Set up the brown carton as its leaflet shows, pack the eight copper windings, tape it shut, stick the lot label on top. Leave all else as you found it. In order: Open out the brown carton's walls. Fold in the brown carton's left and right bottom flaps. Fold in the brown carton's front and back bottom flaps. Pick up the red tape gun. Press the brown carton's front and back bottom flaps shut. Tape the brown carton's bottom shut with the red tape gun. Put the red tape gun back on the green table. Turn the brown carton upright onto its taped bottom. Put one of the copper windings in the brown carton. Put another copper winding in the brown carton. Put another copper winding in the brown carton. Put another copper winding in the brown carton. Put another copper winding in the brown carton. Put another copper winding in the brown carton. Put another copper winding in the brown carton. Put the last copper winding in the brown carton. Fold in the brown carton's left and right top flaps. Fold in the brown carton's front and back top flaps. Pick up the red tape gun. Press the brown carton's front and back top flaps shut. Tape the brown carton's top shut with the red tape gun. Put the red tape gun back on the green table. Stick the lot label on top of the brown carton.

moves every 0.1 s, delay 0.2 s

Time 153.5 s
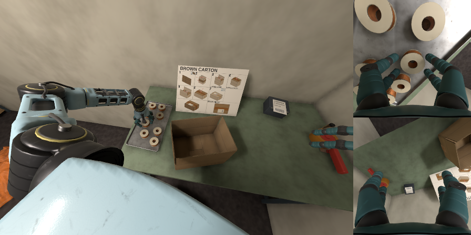C555 R609575280507596527412494546112t518434631i519567631m481566631r481434631e620541192 L449663356500600500407499464049t519532631i519467631m481467631r481533631e403567311 E529554

Lt500495500i500505500m500505500r500495500
Lt500495500i500505500m500505500r500495500
Lt500495500i500505500m500505500r500495500
Lt500495500i500505500m500505500r500495500
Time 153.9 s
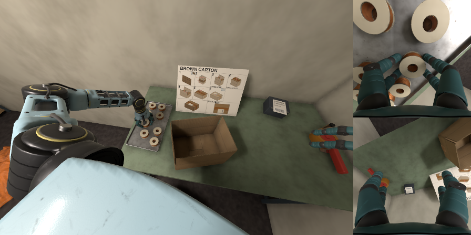C555 R609575280507596527412494546112t518434631i519567631m481566631r481434631e620541192 L449664356500600500407500464038t519526631i519473631m481472631r481528631e403567311 E529554

Lt500501500i500504500m500505500r500495500
Lt500501500i500499500m500505500r500495500
L500495499t500494498i500507498m500507498r500493498
L501473499500499500500t500482494i500523491m500523491r500477491
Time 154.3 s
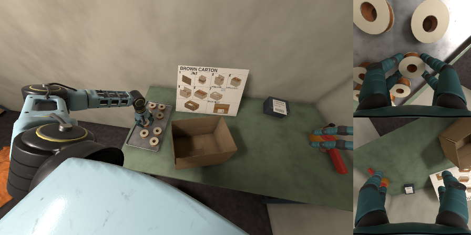C555 R609575280507596527412494546112t518434631i519567631m481566631r481434631e620541192 L449664356500600500407500464032t519524631i519476631m481476631r481523631e403567311 E529554

L503447498t500476491i500532486m500531485r500468485
L508427494500497499500t500478491i500533485m500533484r500468484
L513420488500496500500t500476489i500536481m500536481r500466481
L519419483499494500500t499474488i500540478m500539478r500463478
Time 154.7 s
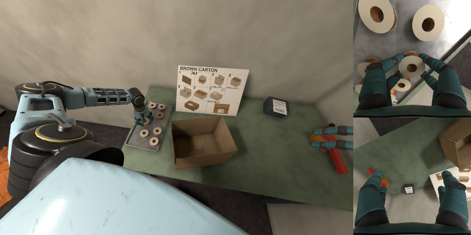C555 R609575279507596527412494546112t518434631i519567631m481566631r481434631e621541191 L450657356500600500407500463027t519521630i519478630m481478631r481520631e401564310 E529554

L523421481499493500500t499473487i500541476m500540476r500461476
L528424478499490500500
L532430475499487500500
L541446468499479500500
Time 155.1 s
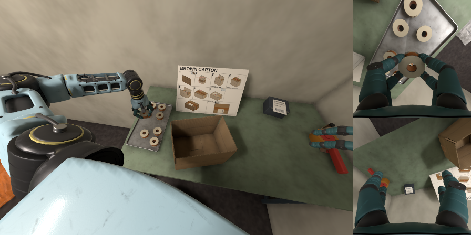C555 R609575280507596527412494546112t518434631i519567631m481566631r481434631e621541192 L456627351500600501410500457026t520520630i519478630m481479630r481519630e396554306 E529554

L549464461499471500500
L556482456499464500500e530519529
L558492455500461500500e537521532
L558497454500460500500
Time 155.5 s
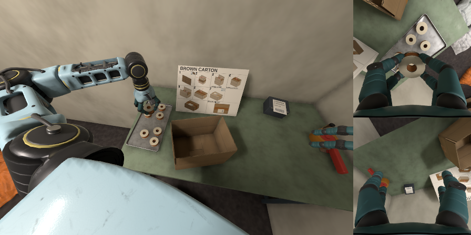C555 R609575280507596527412494546112t518434631i519567631m481566631r481434631e621541192 L470610341500600500424500436026t520520630i519478630m481479630r481519630e401557312 E529554

L558498454500461500500
L558499454500461499500
L558500455500461499500
L557506455500461499500
